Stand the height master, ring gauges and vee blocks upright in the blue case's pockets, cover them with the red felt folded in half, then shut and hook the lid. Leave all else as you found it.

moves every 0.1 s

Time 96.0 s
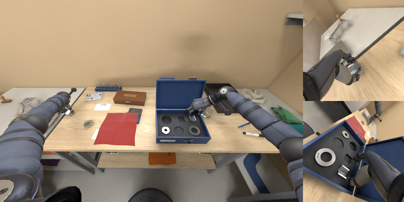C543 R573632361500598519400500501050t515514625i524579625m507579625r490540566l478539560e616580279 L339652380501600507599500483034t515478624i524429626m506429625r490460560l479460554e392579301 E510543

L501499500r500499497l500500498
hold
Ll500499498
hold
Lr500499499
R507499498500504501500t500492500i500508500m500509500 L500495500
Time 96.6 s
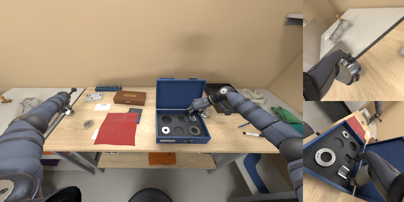C543 R573632361500598519400500501050t515514625i524579625m507579625r490540566l479539560e616580279 L339652380501600507599501483034t515478624i524429626m506429625r490459557l478459551e392579301 E510543

R520499494499512501500t500483500i500517500m500517500 L500488499
R529499491499517502500t500481500i500516500m500519500e520495478 L500474498500504500500r499499499l500499500
R532499489499518502500i500512500 L500458498500510500500
R531499489498518502500 L503449497501515499500
R530500490498518502500 L507452497501517499500
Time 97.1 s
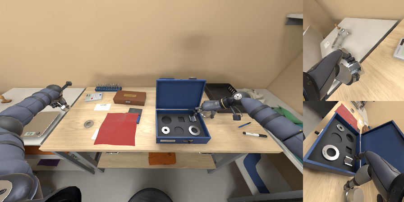C543 R588632356503599516405498532092t515494625i524600626m507600625r490540566l479539560e624579268 L339634380502600507594500467034t515478624i524429626m506429625r490458556l478458551e381572292 E510543

R530499492499518502500 L516461496500518500500
R529500493499518502500 L528472495500519500500
R528501494498518502500 L540483491500519500500
R526500496498518502500 L548491489500518499500
R523499499498518502500 L552496488500518499500
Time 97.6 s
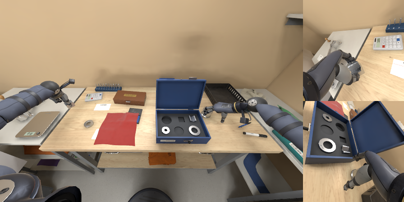C543 R603632353504599511422496562092t515494625i524600626m507600625r490540566l479539560e631577258 L359624376504600506578501437034t515478624i524429626m506429625r490458556l478458551e372564278 E510543

R520499503498518502500 L553498489500518499500
R517500507499518502500 L553499489500518499500
R514500511499518501500e501494502 L553499489500518499500
R511500515498519501500 L554499489500518500500
R507499519498519502500 L553499488500518500500
